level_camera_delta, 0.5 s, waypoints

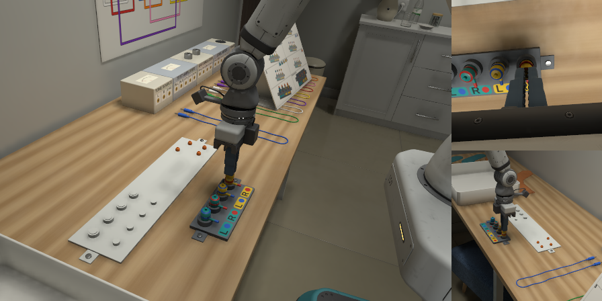R 50 407 591, 0 100 0, 37 0 93, 4. Base. Camera 464, 5 52 85, 100 -10 0

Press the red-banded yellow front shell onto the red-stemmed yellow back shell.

R500512500500500500496 B500500500
